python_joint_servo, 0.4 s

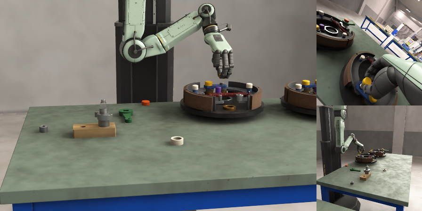R joints -106 -10 131 -41 -110 66, 115 333 954, 2 0 -100, 93 37 2, 20, tips 20 37 149, 31 77 149, 8 76 149, -13 51 68. Torso joints 734. Base. Camera 2111 190 1349, -96 -6 -26, -6 100 0
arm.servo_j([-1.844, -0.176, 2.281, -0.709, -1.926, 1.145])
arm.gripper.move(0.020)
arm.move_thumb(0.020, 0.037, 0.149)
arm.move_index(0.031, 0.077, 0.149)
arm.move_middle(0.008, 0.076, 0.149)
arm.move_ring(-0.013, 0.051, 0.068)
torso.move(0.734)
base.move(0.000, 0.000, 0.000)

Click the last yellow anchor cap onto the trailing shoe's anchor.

arm.servo_j([-1.849, -0.187, 2.250, -0.685, -1.899, 1.178])
arm.gripper.move(0.006)
arm.move_thumb(0.023, 0.066, 0.138)
arm.move_index(0.029, 0.063, 0.145)
arm.move_middle(0.007, 0.062, 0.144)
